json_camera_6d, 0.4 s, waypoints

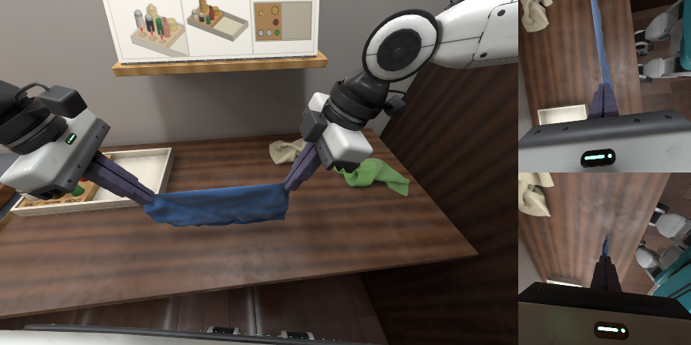R 68 22 391, -31 61 73, 12 78 -61, 2. L -226 47 369, 30 56 77, 11 78 -61, 2. Base. Head 3 49. Camera 1304, 0 -66 -75
{"right": {"position": [0.068, 0.022, 0.391], "rotation": [0.943, 0.105, 0.316, 0.117, 0.783, -0.611], "gripper": 0.002}, "left": {"position": [-0.226, 0.047, 0.369], "rotation": [0.946, -0.272, -0.174, 0.111, 0.782, -0.614], "gripper": 0.002}, "base": [0.000, 0.000, 0.000], "head": [0.052, 0.850]}

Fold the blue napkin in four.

{"right": {"position": [0.068, 0.021, 0.391], "rotation": [0.943, 0.105, 0.315, 0.117, 0.783, -0.611], "gripper": 0.001}, "left": {"position": [-0.226, 0.047, 0.369], "rotation": [0.947, -0.272, -0.174, 0.112, 0.782, -0.614], "gripper": 0.000}, "base": [0.000, 0.000, 0.000], "head": [0.050, 0.848]}
